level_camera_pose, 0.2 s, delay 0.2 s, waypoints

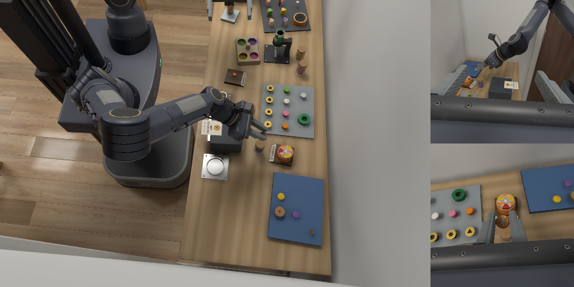R 137 893 401, 76 63 -16, -20 0 -98, 22. L 33 724 726, 0 7 -100, -100 2 0, 110. Base. Camera 1033, -2 92 38, 100 2 0
R534723350576563484480500402022 L508681432500507400400502500110 B500500500

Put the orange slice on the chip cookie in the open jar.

R527723362575563481475500403018
